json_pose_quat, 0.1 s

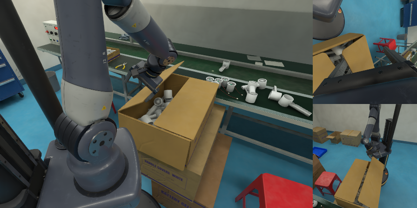R 225 280 1006, -41 39 -82, -60 57 57, 110. Camera 159 -309 1381, 19 77 -61, 97 -25 -1
{"arm": {"position": [0.225, 0.280, 1.006], "rotation": [0.118, 0.378, -0.877, -0.271], "gripper": 0.110}}

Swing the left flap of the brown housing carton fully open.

{"arm": {"position": [0.196, 0.307, 1.043], "rotation": [0.118, 0.378, -0.876, -0.276]}}
